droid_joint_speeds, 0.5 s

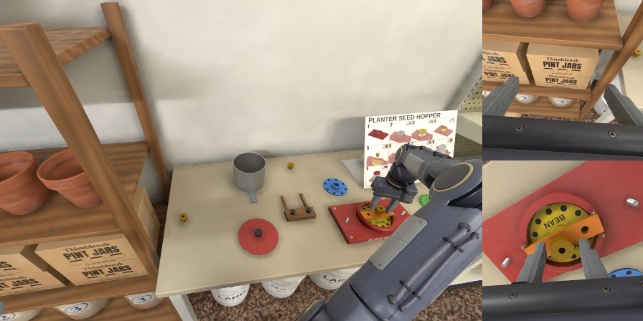R joints 76 30 24 71 -25 65 -11, 285 -674 939, 0 0 -100, 62 78 0, 42. L joints 34 -31 -9 130 41 44 91, 329 341 1137, 80 -17 -57, -23 -97 -4, 110. Torso joints 524. Base. Camera 49 -36 1548, 70 -31 -64, -41 -91 0

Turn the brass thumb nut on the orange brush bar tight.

[0.21, 0.07, 0.37, -0.01, -0.24, 0.08, -1.89, 0.62, -0.01, 0.00, -0.01, 0.01, 0.01, -0.01, -0.01, 0.00, 0.003, 0.000, 0.000, 0.000]
